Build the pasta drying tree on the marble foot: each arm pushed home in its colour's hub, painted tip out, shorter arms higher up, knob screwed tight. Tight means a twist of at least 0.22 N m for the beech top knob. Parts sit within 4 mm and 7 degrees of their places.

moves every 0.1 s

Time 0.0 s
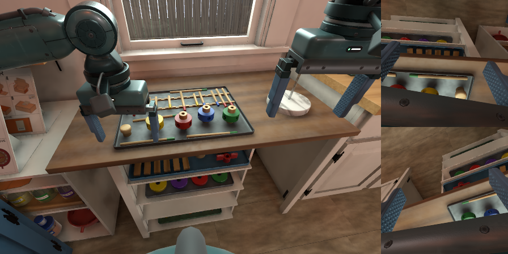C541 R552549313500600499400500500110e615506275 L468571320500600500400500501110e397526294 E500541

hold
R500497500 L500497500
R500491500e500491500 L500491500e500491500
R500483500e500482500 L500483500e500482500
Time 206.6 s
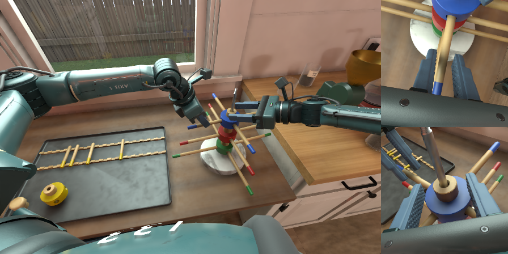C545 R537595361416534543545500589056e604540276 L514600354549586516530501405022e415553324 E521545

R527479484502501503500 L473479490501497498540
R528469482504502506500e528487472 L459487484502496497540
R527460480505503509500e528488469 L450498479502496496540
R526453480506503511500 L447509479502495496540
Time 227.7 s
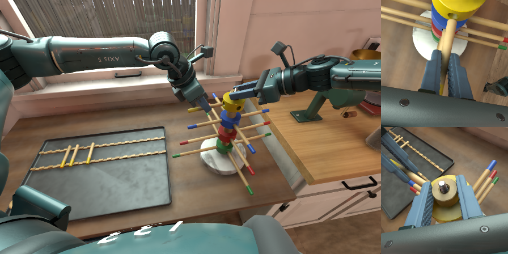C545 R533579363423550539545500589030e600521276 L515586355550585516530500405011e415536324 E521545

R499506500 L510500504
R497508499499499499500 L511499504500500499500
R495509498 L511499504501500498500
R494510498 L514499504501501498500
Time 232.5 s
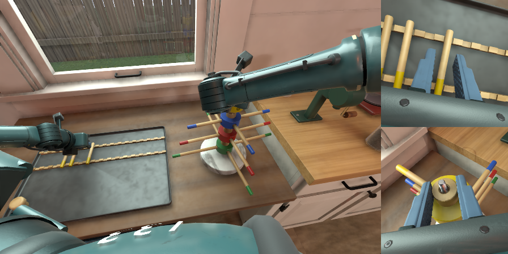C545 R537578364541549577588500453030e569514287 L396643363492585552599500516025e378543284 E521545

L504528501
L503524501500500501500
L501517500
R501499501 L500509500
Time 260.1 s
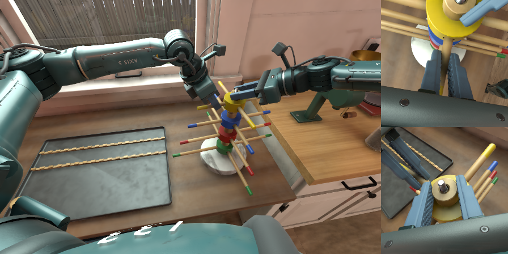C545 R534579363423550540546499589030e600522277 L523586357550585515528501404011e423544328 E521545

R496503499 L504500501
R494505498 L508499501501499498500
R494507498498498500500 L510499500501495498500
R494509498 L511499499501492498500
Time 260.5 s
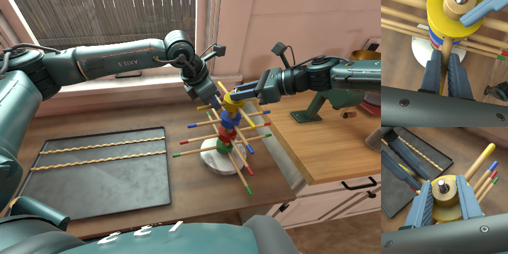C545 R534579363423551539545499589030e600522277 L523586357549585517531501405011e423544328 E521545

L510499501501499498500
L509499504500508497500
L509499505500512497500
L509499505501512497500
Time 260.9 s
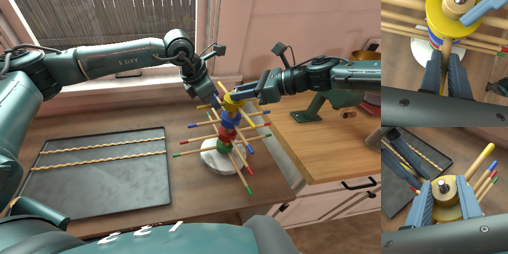C545 R534579363424551540546499589030e600522277 L523586358551585513524500403011e423545328 E521545

L510499503501504498500
L511499500501494498500
L511499499501489497500
L511499499501489497500
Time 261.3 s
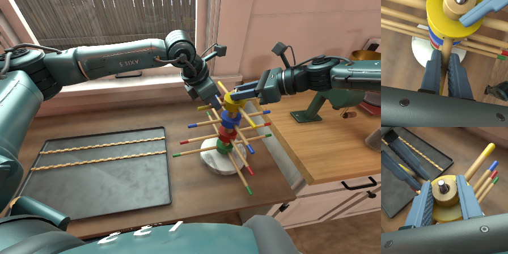C545 R534579363423551539545500589030e600522277 L523586357549585518533501406011e424545329 E521545

L510499502500498497500
L510499504500507497500
L510499504501507497500
hold
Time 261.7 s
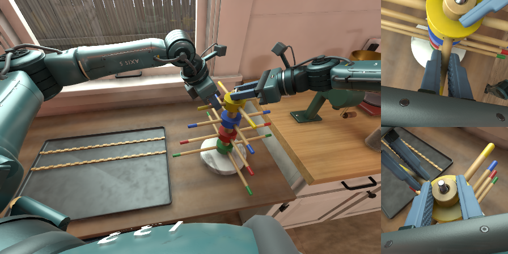C545 R535579363424551540546500589030e600522277 L523586358550585516529501404011e424545329 E521545

hold
R495507498499499501500 L505499501501501499500
R498504499500499501516 L500500500500500500511
R499502500 L500500499
R501500499 L500499499
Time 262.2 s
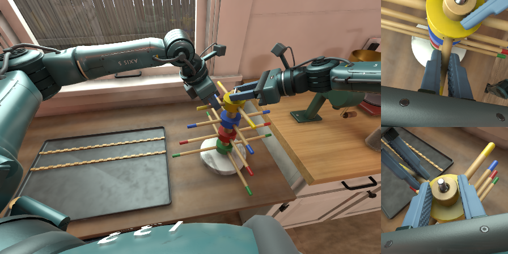C545 R534580363423550539545500589039e600522276 L522586357549586516530501404011e423544328 E521545

R505494497 L498492499
R512490493500500501510 L494483498
R521486489501501502500 L483479496499499501500
R526483485503501505500 L470480493499499502540
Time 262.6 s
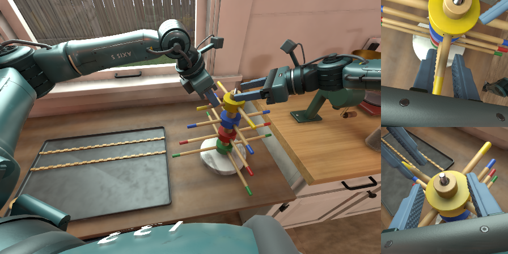C545 R539576360422549540546500589056e605520272 L519580356549586516530501405022e420542327 E521545

R527482482505502509500e531507473 L455489490498498503540e465491483
R527484481508502514500e534518469 L444499488498497505534e458494476
R526483480510503518500e536532465 L440508487497497505500e457499471
R526484479511504520500e533538463 L440514487497498505500
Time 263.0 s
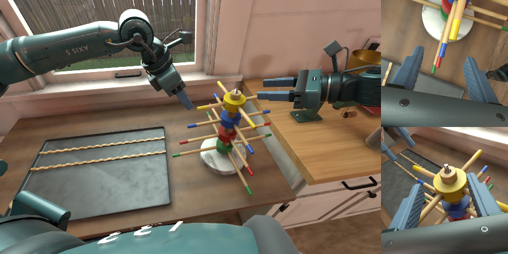C545 R551568352417528547549499587056e620527259 L496578351543589515534500406057e402540317 E521545

R522487483509504517500 L441519486497498505500
R515490489507502511500 L443522486497497505500
R507495495504501506500 L443524486497497506500
R502499498501500502500 L443525485497498506500
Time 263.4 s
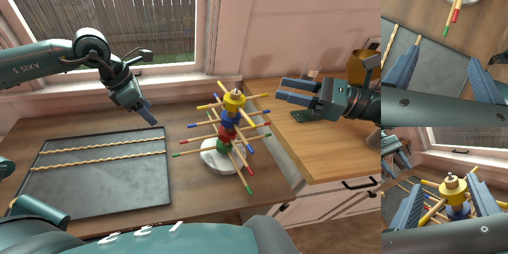C545 R558563346416507553553500585056e626537249 L470587345535593514537499407064e386541300 E521545

L444524485497498505500
L443524484497497505500
L443525484497497505500
L444524484498497505500
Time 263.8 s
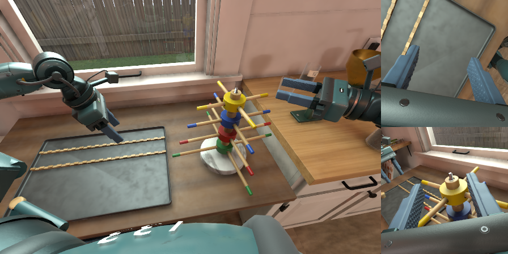C545 R558563346415507553553500585056e627537249 L446598339528595511541498409064e376539280 E521545

L444524483498497506500
L444524482497497506500e492493463
L444524482497497505500e495495466
L446523482498498505500e497494469
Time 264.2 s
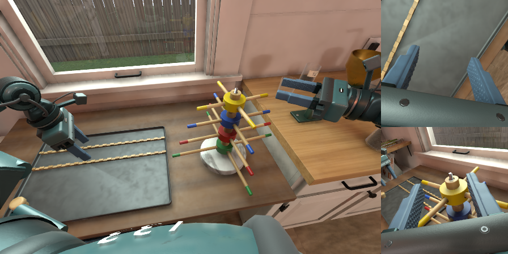C545 R558563346415507553553500585056e626537249 L421608331520598509545498411064e373536263 E521545

L444524480497498505500e499492474
L445524480497497505500e500494478
L445524479498497506500
L446523479498497506500
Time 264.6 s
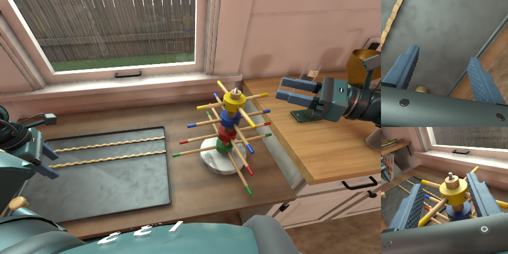C545 R558563346415507553553500585056e626537249 L397619322512599506548499413064e373533253 E521545

L445523479497497505500
L446523478497497505500e500500492
L446524477498497505500e500502494
L448523479498498505500e500503498
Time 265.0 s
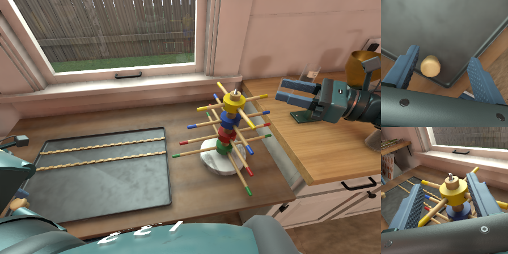C545 R558564346415507553553500585056e626538249 L372630313505600502552499415064e373533249 E521545

L458518483498498505500
L472511488499498503500
L485506493499499502500
hold
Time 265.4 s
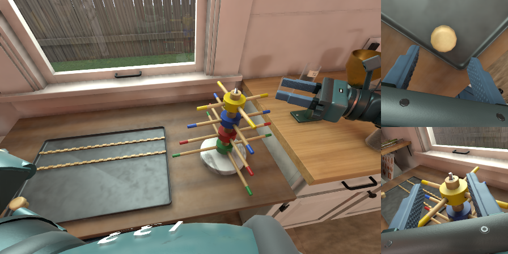C545 R558563346415507553553500585056e626537249 L359635307500600500554500416064e373534249 E521545

hold
hold
hold
hold
R499501501
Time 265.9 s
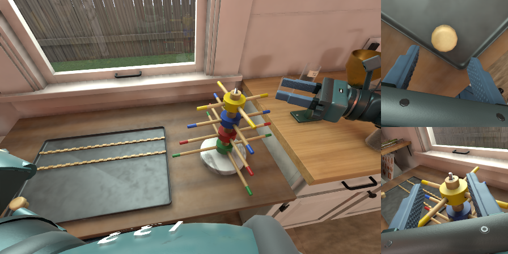C545 R558563346415507553553500585056e626537249 L359635307500600500554500416064e373533249 E521545

hold
R499500500
hold
hold
L501511502
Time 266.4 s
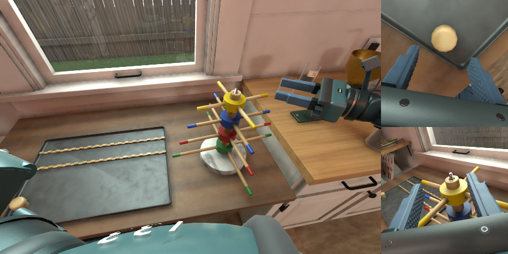C545 R557563346415507553553500585056e626537249 L359635307500600500554500416064e373533249 E521545

L503522504
L503526504
L502525502
L501521501
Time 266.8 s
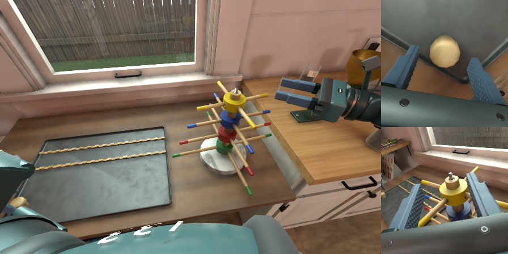C545 R557563346415507553553500585056e626537249 L360644308500600500554500416064e372537257 E521545

L500516500
L500509500
L500503500
hold
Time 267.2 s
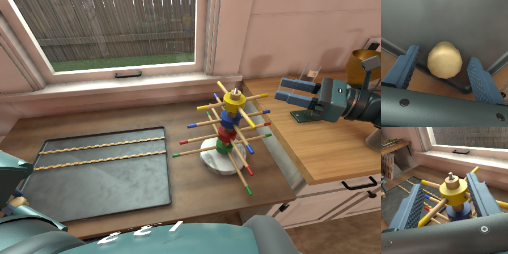C545 R557563346415507553553500585056e626537249 L360650308500600500554500416064e372538261 E521545

L500500500500500500470
hold
hold
hold
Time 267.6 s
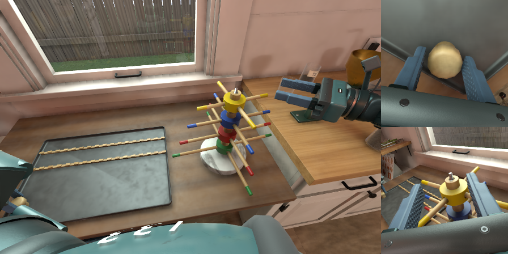C545 R557563346415507553553500585056e626537249 L360650308500600500555500416048e372538261 E521545

hold
hold
hold
L500500500500500500494
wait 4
L500490500e499500489
L503479501500499500500
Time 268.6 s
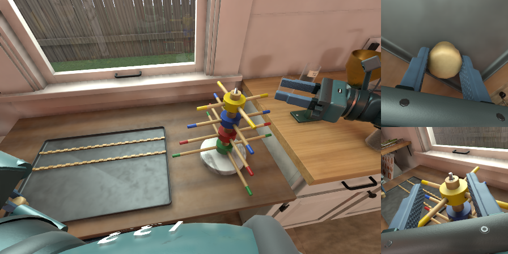C545 R557564346415507553553500585056e626538249 L360649308500600500554500416040e372539259 E521545

L515474505500493500500
L529475510500486500500
L545484516500479500500
L556495520500475500500e500501514
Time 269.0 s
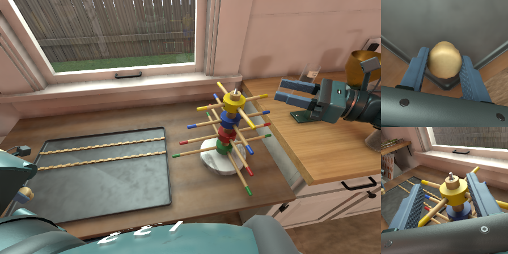C545 R557564346415507553553500585056e626538249 L372639313500600500570500428040e372535256 E521545

L562500522500473500500e501508523
L562500522500472500500
L563500521500471500500
L562499521500472499500
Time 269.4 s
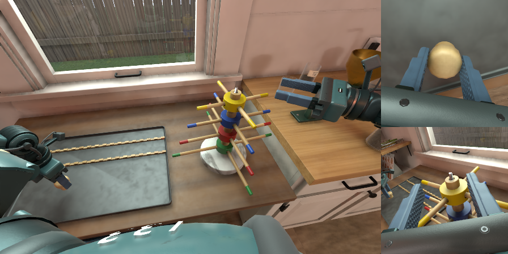C545 R557563346415507553553500585056e626537249 L399638322499600500593501462040e373537268 E521545

L560495520500472499500
L557487519500473500500
L555477517500474500500
L551469516500475500500
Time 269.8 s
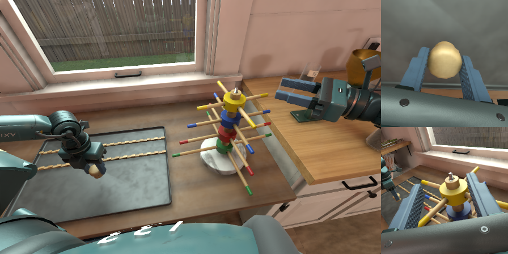C545 R557563346415507553553500585056e626537249 L422634329500600500600500497040e378542284 E521545

L548462515500476500500
L547458514500476500500
L547457514500476499500e518496533
L547457514500477499500
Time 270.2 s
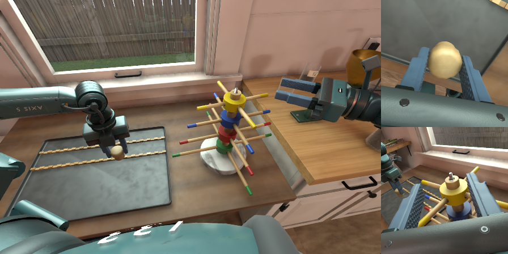C545 R557563346415507553553500585056e626537249 L446615336500600500593500537040e384543297 E521545

L547456515500477500500
L547457514500476500500
L547456514500476500500
L547457513500476500500e538484533
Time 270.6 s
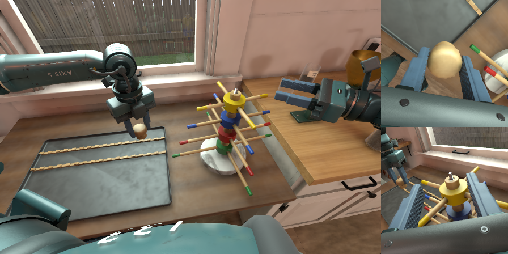C545 R557564346415507553553500585056e626538249 L464599342500600500577500563040e397539312 E521545

L548456513500476500500e542480531
L549457514500476500500e543480527
L550462514500476500500e548480524
L552467514501475500500
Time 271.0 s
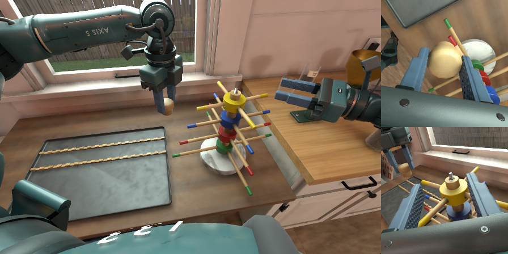C545 R557563346415507553553500585056e626537249 L488577348500600499546501589040e417530325 E521545

L556472515501474499500
L558477515501474499500
L557482515501476500500
L556486515501478500500
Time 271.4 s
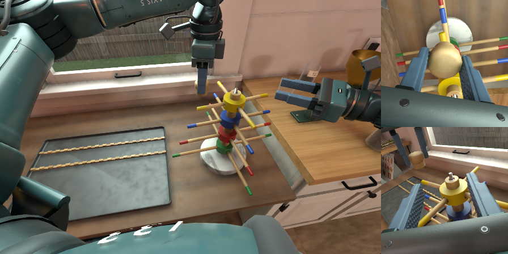C545 R557563346415507553553500585056e626537249 L513567354500600500509500600040e443523331 E521545

L552492515501483499500
L545498514501490499500
R500500500 L533503511501495500500
L521505508
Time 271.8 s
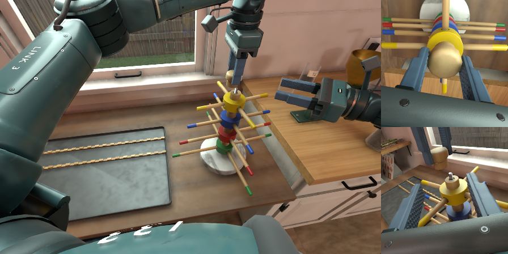C545 R557563346415507553553500585056e626537249 L533565360500600500491500600040e465522329 E521545

L510503505
L503501503
hold
hold
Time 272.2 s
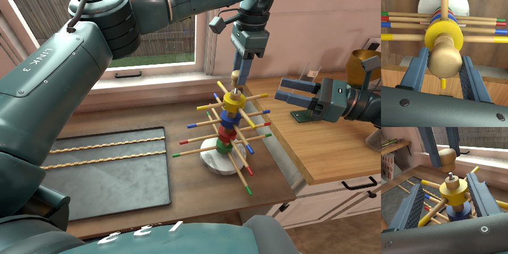C545 R557563346415507553553500585056e626537249 L536566361500600500491500600040e469522328 E521545

L500502500
L500504501
L500506501
L500507501501500499500
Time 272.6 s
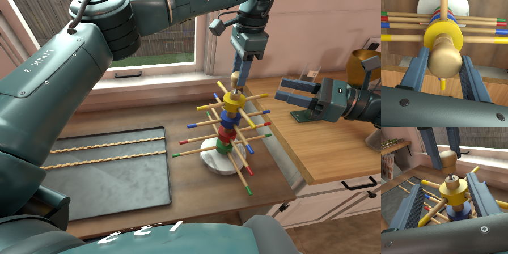C545 R557563346415507553553500585056e626537249 L536567361500600500491500600040e469523328 E521545

L500508500
L500508500500500500500
L500508501
L500507501500504500500
